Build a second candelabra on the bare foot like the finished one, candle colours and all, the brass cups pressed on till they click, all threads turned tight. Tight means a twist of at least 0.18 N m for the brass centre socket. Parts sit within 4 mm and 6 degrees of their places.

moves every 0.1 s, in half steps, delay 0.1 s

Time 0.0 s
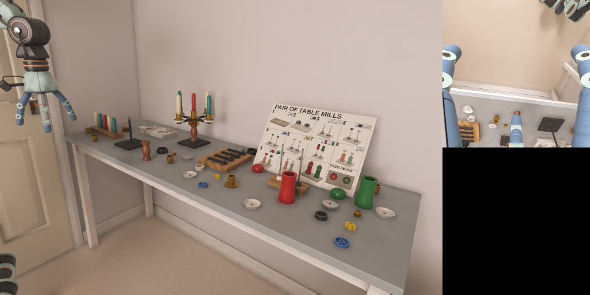C519 R369551449500600501448499585142t500418647i571541647m429541647e292452451

hold
B503500502
B511499507
B522499513
B534498519
B544498525
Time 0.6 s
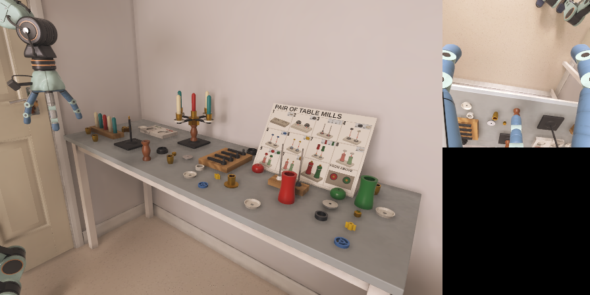C519 R374551454500600501446499584142t500418647i571541647m429541647e295452453

B552498531
B559498535
B563498538
B566499539
B566499539
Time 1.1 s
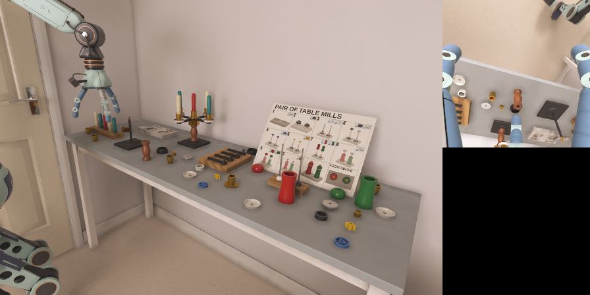C519 R399552484500600500436499577142t500418647i571541647m429541647e319452471

B566498539
B562498537
B557498534
B551498530
B542499525
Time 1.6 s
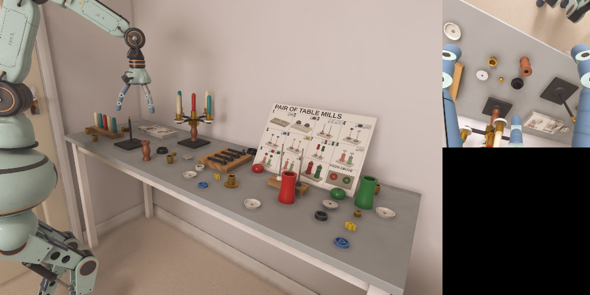C519 R422552519499600500426499567142t500418647i571541647m429541647e345452496

B533499520
B523499514
B511499507
hold
hold
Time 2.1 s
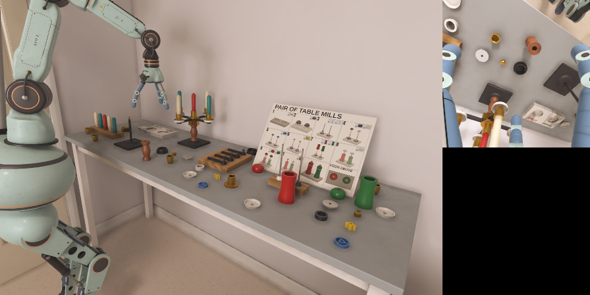C519 R430552535499600500422499563142t500418647i571541647m429541647e356452509

hold
hold
hold
hold
hold
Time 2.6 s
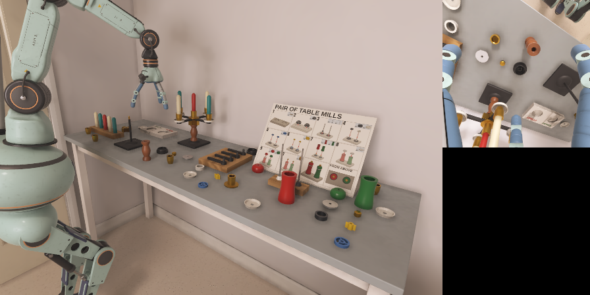C519 R429551534500600500422499563142t500418647i571541647m429541647e355452509

hold
Rt500501500i499500500m501500500
R498504500t500512500i490494500m510494500
R496508501
R496514503t500510499i491495499m509495499
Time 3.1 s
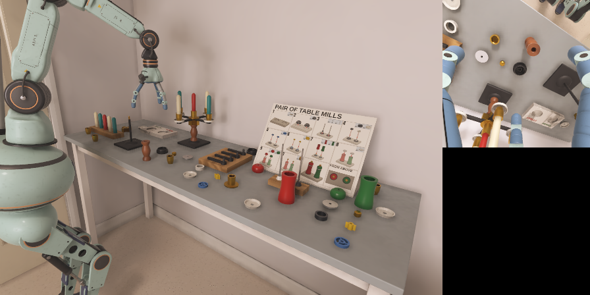C519 R429552534500600500422499563133t500425647i565537647m435537647e355452509

R494518503t500507499i491495499m509495499
R490524503500502500500t500506500i490495500m510495500
R487528504500504500500t500505500i490494500m510494500
R487534506t500506500i489494500m511494500
R485538508500504500500t500507500i490494500m510494500
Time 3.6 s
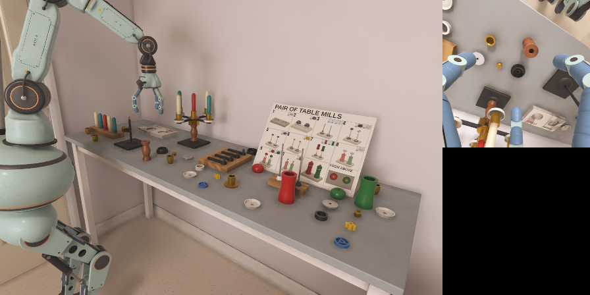C519 R426558535500600500423499564104t500437647i550529647m450529647e356452510

R483544508500504500500t500508500i490494500m510494500
R481546508500504500500t500508500i490494500m510494500
R481548508500504500500t500509500i496497500m504497500
R481546510500504500500t500509500i496497500m504497500
R483544508500504500500t500511500i497498500m503498500
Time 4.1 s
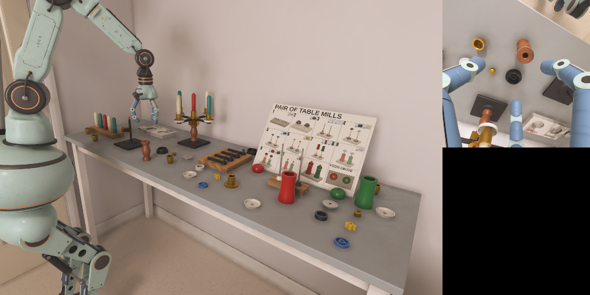C519 R422571537499600500426500567076t500449647i538522647m462522647e359453512

R485540506500504498500t500502500i495497499m505497499
R487536506500504498500t500509499i485492497m515492497
R487530506t500503500i497499500m503499500
R489524505500502500500t500512498i489494497m511494497
R492520503t500500501i507504501m493504501
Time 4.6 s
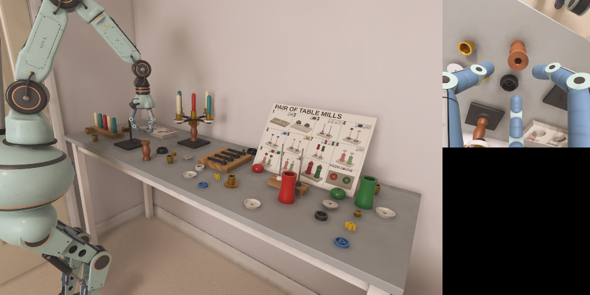C519 R418580539500600500428500569055t500460646i528516645m472516645e362455515

R494516501
R496510501t500496501
R498504502i504502501m496502501
hold
R500500500
hold
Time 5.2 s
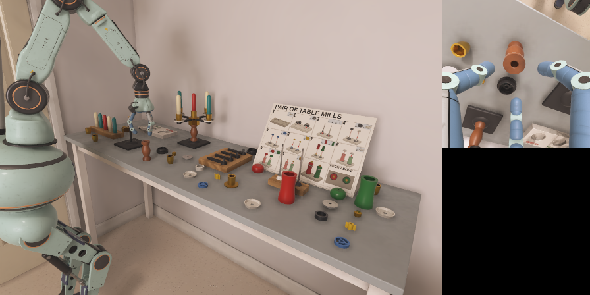C519 R417583539500600500428500570064t500460647i535520647m465520647e364456516

R500502498t500504500i497498500m503498500
R501514496t500506499i493496499m507496499
R503528492t500503500i497498500m503498500
R503540492t500508499i491495498m509495498
R501544496t500499500i501501500m499501500
R500536498
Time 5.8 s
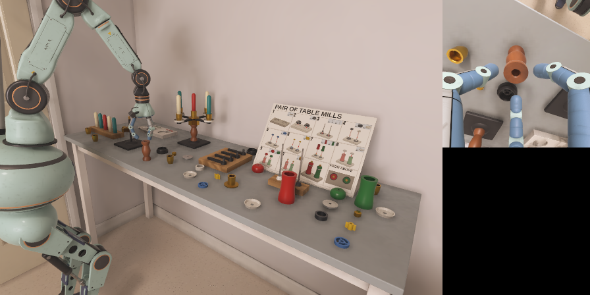C519 R417589538500600500428500570052t500466646i529517646m471517646e368458517

R500522500i504502501m496502501
R500510500
R500504500
hold
hold
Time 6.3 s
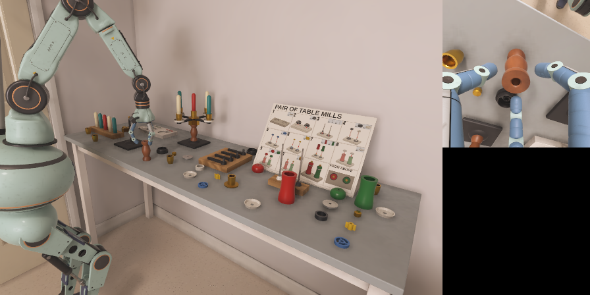C519 R417594538500600500428500570056t500464646i531518646m469518646e371461519

Rt500504500i496498500m504498500
hold
Rt500504500i496498500m504498500
Rt500504500i496498500m504498500
Rt500504500i496498500m504498500
Rt500504500i496498500m504498500
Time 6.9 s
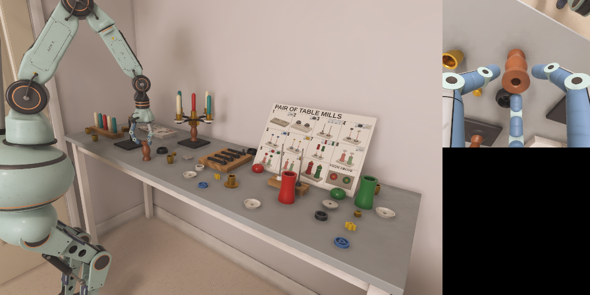C519 R417594538500600500428500570046t500469646i527515646m473515646e371461519

Rt500504500i496498500m504498500
Rt500504500i496498500m504498500
Rt500504500i496498500m504498500
Rt500504500i496497500m504497500
Rt500501500i499499499m501499499
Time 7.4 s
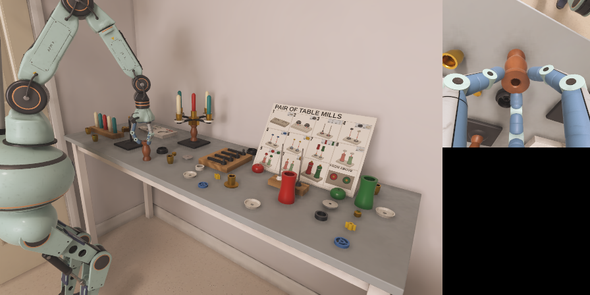C519 R417594538500600500428500570035t500474646i522513647m479513647e371461519

Rt500506498i491495496m508495496
R500500500t500512495i484490492m516491492
Rt500516493i480488489m520488489
R500496500m519489490
R500482502i481489490
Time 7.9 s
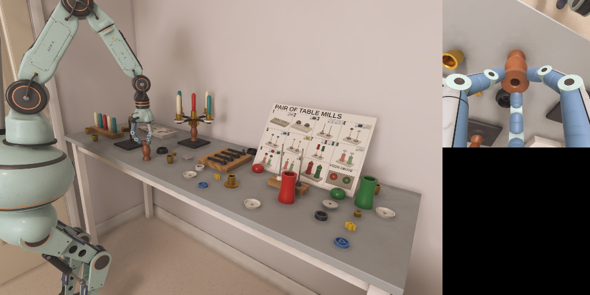C519 R417594538500600500428500570030t500476646i520511646m481511646e371461519

R497464508t500513494i484491492m515491492
R488440527t500511495i488493494m512492494
R480420546
R472412561500502502500
R468410572t500512495i485491493m514491493
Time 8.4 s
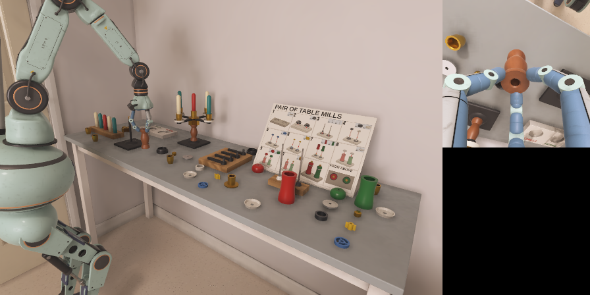C519 R414579545501600500428501570031t500476646i520512646m481512646e362456516

R467408580502502500500t500514494i483490491m516490492
R465412582502502500500t500516493i481489490m518489490
R458420587
R451432592500502502500
R443446597500504502500
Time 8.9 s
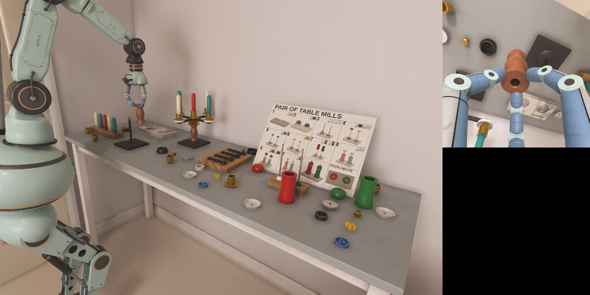C519 R404556567501600500430501571030t500476646i520512646m481512646e350451514

R437462596
R439474593
R447486582502500500500
R462502557m517488490
R477512533
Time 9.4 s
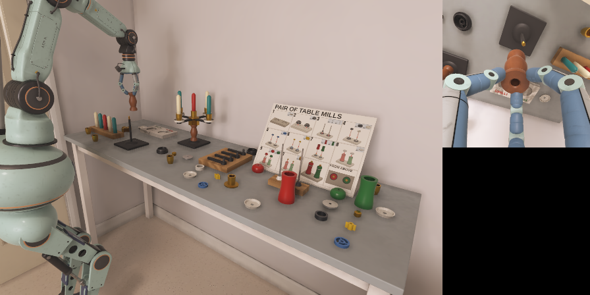C519 R389548591501600499431501572030t500476646i520512646m481512646e349453521

R490512515
Rt500511496i488492495m511492495
hold
hold
R497500492i488492494
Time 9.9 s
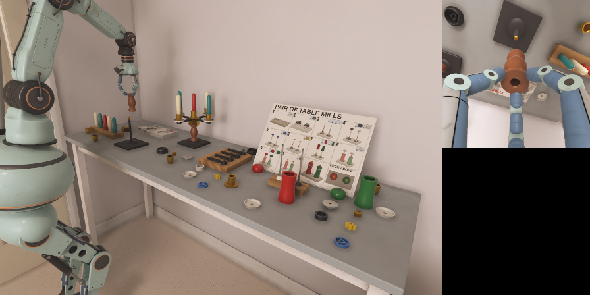C519 R387550594500600500431500572031t500475646i520512646m481511646e349454523

R494502483
R492506473498500498500
R492510467
R492514471
R493516477
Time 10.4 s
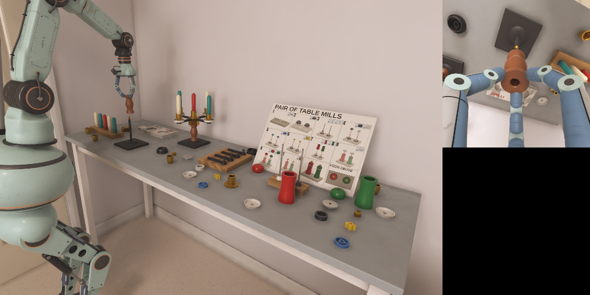C519 R385551587501600499431501572031t500475646i520511646m481511646e347452520

R498516488498500500500
R501514496
R500514500
R500514500
R500516500
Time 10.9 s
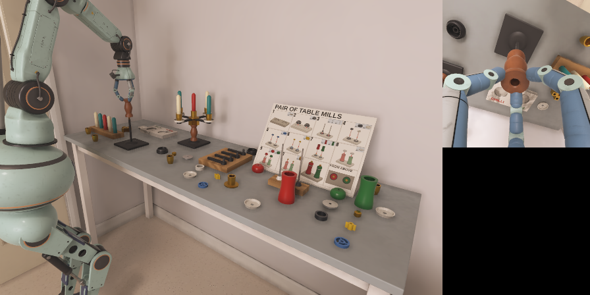C519 R384556585501600498431502572031t500475646i520511646m481511646e347452519

R500518500
R500520500
R500522500m511491494
R500530500
R500540500
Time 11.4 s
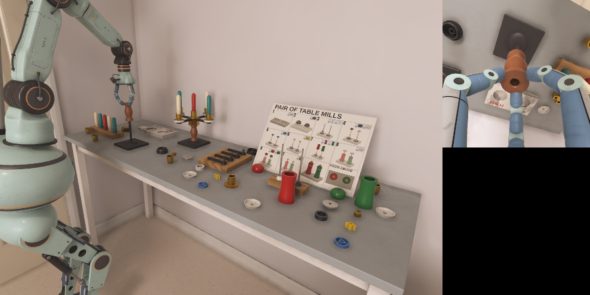C519 R384561585501600498431502572031t500475646i520511646m480511646e348453521

R500552500
R500560500
R498566500
R498566500t500513494i486490493m513490493
R500560500t500515493i484489491m515489492
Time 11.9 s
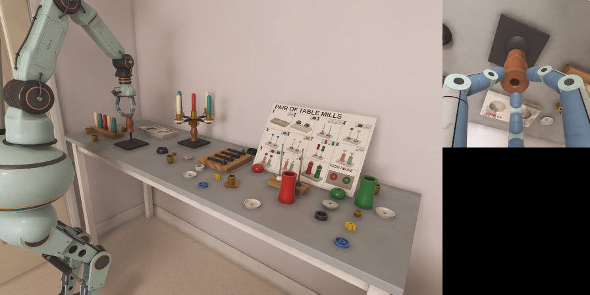C519 R384577585501600498431502572031t500475646i520511646m480511646e352457528

R500552500t500517493i483488491m517488491
R500538500
R500526500t500514494i486490493m514490493
R500518500t500512496i489492495m511491495
R500512500
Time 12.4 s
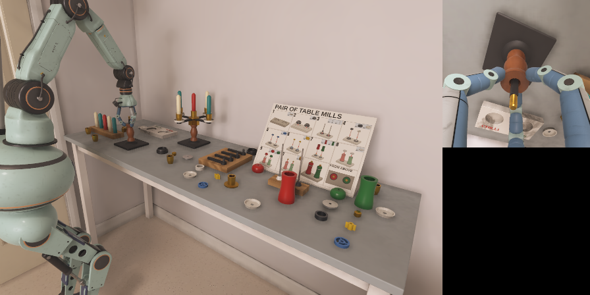C519 R384588585501600498431502572031t500475646i520511646m480511646e356461535

Rt500512495
hold
Ri488491494m512491494
Rt500513495
Rt500510496i491493495m509493495
Rt500503499i497498499m503498499
Rt500499500i501501500m499501500
Rt500497500i503502500m497501500
Rt500495500i504502500m496502500
Rt500483500i516509500m484509500
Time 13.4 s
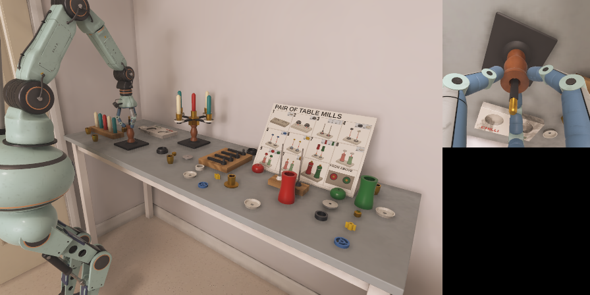C519 R384589585502600498431502572036t500473646i522513646m478512646e357462536

Rt500482500i518510500m482511500
Ri514508500m486509500
hold
hold
hold
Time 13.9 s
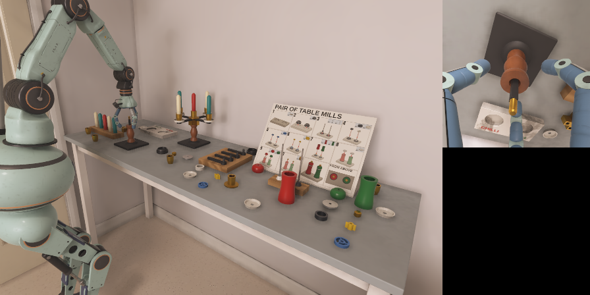C519 R384589585502600498431502572076t500454646i539523646m461523646e357462536

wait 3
R500498500
R500482500
R500462500
R500440500
R500426500
R499430510
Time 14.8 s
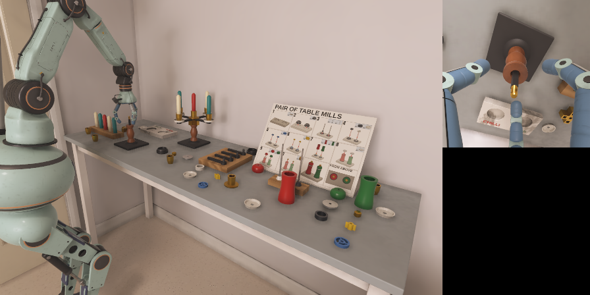C519 R384581585502600498431502572076t500454646i540523646m460523646e354459532

R497442526500502500500
R492460557500512500500
R486476587500522500500
R480500608500534502500
R471524615502546502500
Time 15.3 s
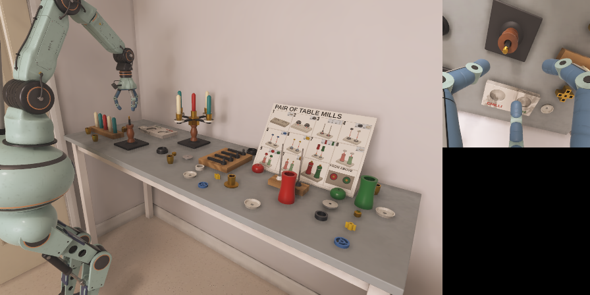C519 R383568597502600498437502578076t500454646i540523646m460523646e352458532

R463544612502552500500
R458554603504552501500
R453562599504552501500
R449568594504552501500
R444572589504552501500
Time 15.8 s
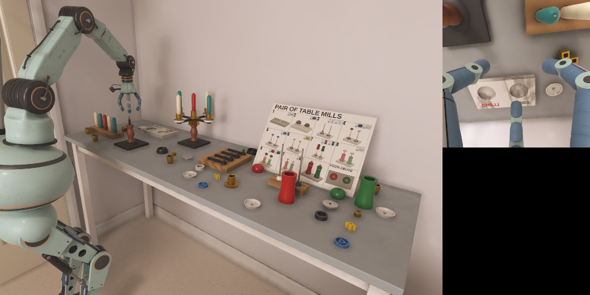C519 R373578626500600498478502598076t500454646i540523646m460523646e353474554

R442574585504550501500
R443570577504546501500
R449564566502538500500
R461548547502524500500
R473534533
